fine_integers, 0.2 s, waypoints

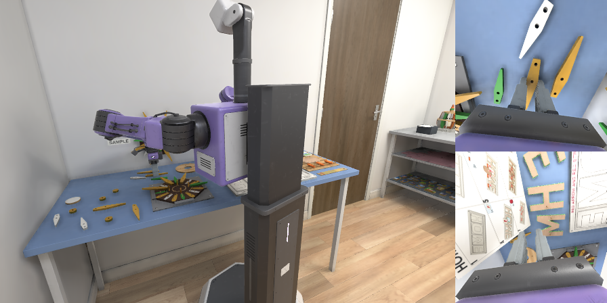R 399 -210 197, 0 0 -100, -97 26 0, 21. L 563 168 13, 0 0 -100, 94 -34 0, 21. Base. Camera -526 516 455, 76 -58 -29, -62 -79 -2
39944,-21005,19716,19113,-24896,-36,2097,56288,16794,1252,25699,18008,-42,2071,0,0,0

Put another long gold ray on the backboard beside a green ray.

39921,-21006,19708,19101,-24889,-41,2097,56297,16793,2957,25699,18009,-34,23,0,0,0
